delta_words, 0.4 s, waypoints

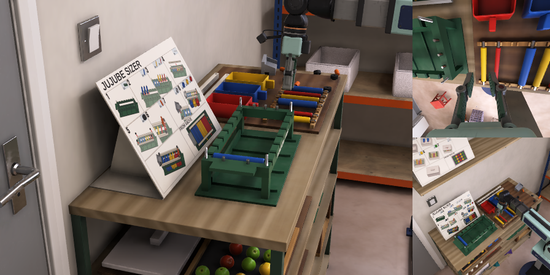R 230 549 1612, -10 98 -17, 29 19 94, 32. Base. Camera 1526, 0 41 91, 100 1 0

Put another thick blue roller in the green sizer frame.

R right 45 down 53 away 108 tipaway 9 cw 1 tipright 5 B500500500
